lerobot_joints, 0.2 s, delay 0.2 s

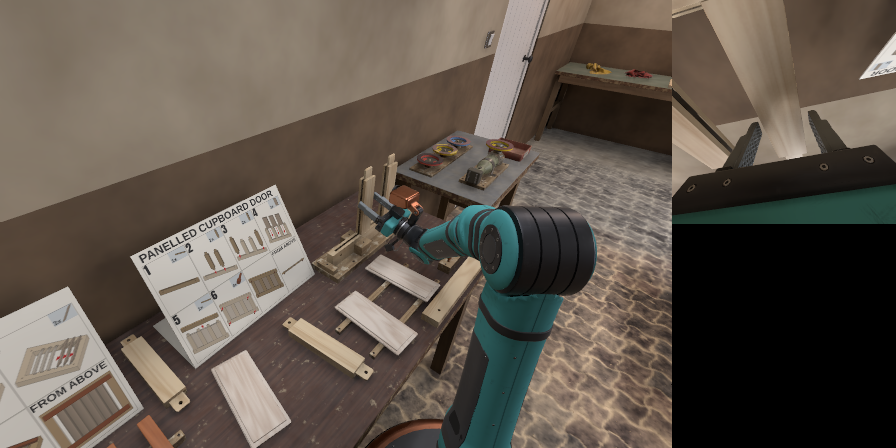R joints 52 4 129 130 76 -145, 594 -413 191, 96 -2 29, 2 100 -1, 66. Base. Camera 97 402 774, 50 -65 -58, -78 -62 3
{"j1.pos": 51.9, "j2.pos": 3.8, "j3.pos": 129.3, "j4.pos": 130.4, "j5.pos": 76.1, "j6.pos": -144.9, "grip.pos": 60, "forward.pos": 0.0, "left.pos": 0.0, "turn_left.pos": 0.0}

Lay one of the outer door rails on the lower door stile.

{"j1.pos": 52.1, "j2.pos": -3.1, "j3.pos": 135.3, "j4.pos": 125.9, "j5.pos": 75.3, "j6.pos": -145.9, "grip.pos": 60, "forward.pos": 0.0, "left.pos": 0.0, "turn_left.pos": 0.0}
